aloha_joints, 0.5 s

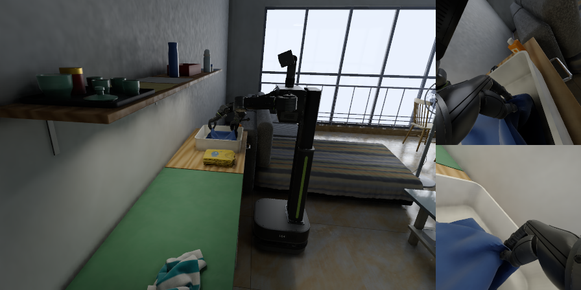R joints 63 44 -77 81 60 -39 24, 634 -190 897, 6 11 -99, 94 34 9, 0, tips 13 30 104, 18 43 106, 2 43 105, -11 38 102, -24 39 92. L joints 87 -2 -115 90 51 -36 49, 432 -187 896, 9 0 -100, -39 92 -3, 0, tips 15 -34 104, 17 -47 106, 1 -45 104, -11 -40 102, -23 -41 92. Torso joints 765. Base. Camera 293 1792 1500, 13 -93 -35, -99 -15 2
[1.520, -0.038, -2.015, 1.573, 0.886, -0.622, 0.859, 0.00, 0.015, -0.034, 0.104, 0.017, -0.047, 0.106, 0.001, -0.045, 0.104, -0.011, -0.040, 0.102, -0.023, -0.041, 0.092, 1.099, 0.760, -1.351, 1.408, 1.054, -0.679, 0.420, 0.00, 0.013, 0.030, 0.104, 0.018, 0.043, 0.106, 0.002, 0.043, 0.105, -0.011, 0.038, 0.102, -0.024, 0.039, 0.092, 0.765, 0.000, 0.000, 0.000]

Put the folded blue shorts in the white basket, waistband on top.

[1.339, -0.157, -1.935, 1.308, 1.018, -0.628, 0.550, 0.00, 0.020, -0.076, 0.074, 0.016, -0.020, 0.091, 0.004, -0.033, 0.098, -0.010, -0.039, 0.102, -0.023, -0.041, 0.092, 1.057, 0.762, -1.367, 1.328, 0.979, -0.676, 0.491, 0.00, 0.020, 0.073, 0.075, 0.015, 0.017, 0.090, 0.004, 0.030, 0.097, -0.011, 0.038, 0.102, -0.024, 0.039, 0.092, 0.766, 0.000, 0.000, 0.000]
